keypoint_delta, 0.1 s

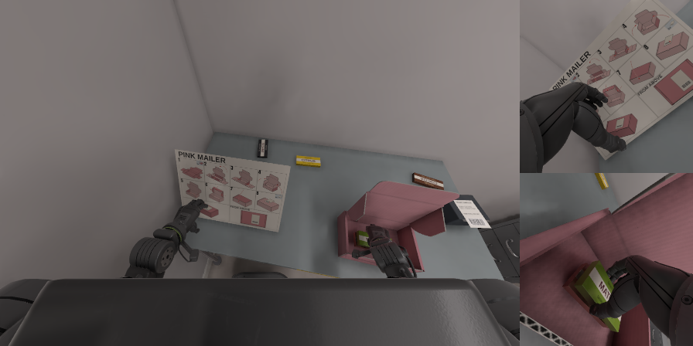R 423 692 157, 34 94 -8, 22 0 97, 49, tips 13 9 105, 18 70 105, 4 70 106, -10 66 102, -23 66 92. L -200 574 204, 6 96 27, -20 28 -94, 70, tips 12 2 104, 17 -80 106, 3 -81 106, -11 -81 102, -23 -79 90. Base. Head 0 56. Camera 736, 0 83 56, 100 0 0

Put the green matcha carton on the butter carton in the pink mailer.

R499511499504499515498498486t501523497i499487498m499491498r500499500l500500500 L500500500499501496501499504t500500500m500499500r500500500l500498499 B500500500
